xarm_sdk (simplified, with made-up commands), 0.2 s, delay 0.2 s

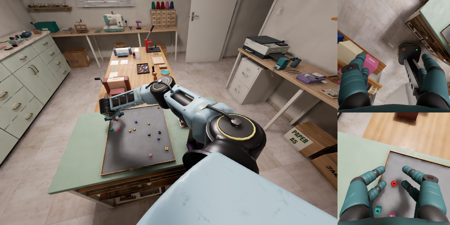R 689 -291 55, 53 -26 -81, -44 -90 0, 34, tips 19 -25 131, 19 25 131, -19 25 131, -19 -25 131. L 403 319 359, 0 0 -100, 0 -100 0, 112, tips 19 66 131, 19 -66 131, -19 -66 131, -19 66 131. Base. Head -54 46. Camera 101 -65 620, 40 -57 -72, -81 -58 0
right.set_servo_cartesian([688.6, -290.6, 54.8, 180.0, -36.0, -25.8])
right.set_gripper_position(261)
right.move_thumb(18.6, -25.0, 131.2)
right.move_index(18.6, 25.5, 131.3)
right.move_middle(-18.6, 25.4, 131.2)
right.move_ring(-18.6, -24.9, 130.8)
left.set_servo_cartesian([402.5, 319.4, 358.6, -180.0, 0.1, 0.0])
left.set_gripper_position(850)
left.move_thumb(18.6, 66.1, 131.0)
left.move_index(18.6, -66.0, 131.1)
left.move_middle(-18.6, -66.1, 131.1)
left.move_ring(-18.6, 66.1, 131.0)
base.move(0.0, 0.0, 0.0)
head.move(-54.4, 45.9)

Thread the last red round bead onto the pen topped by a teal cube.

right.set_servo_cartesian([688.7, -291.2, 41.1, 179.9, -36.0, -25.8])
right.set_gripper_position(179)
right.move_thumb(18.6, -20.0, 131.2)
right.move_index(18.6, 19.5, 131.3)
right.move_middle(-18.6, 20.4, 131.2)
right.move_ring(-18.6, -20.9, 130.8)
left.set_servo_cartesian([402.4, 319.4, 358.6, -180.0, 0.1, 0.0])
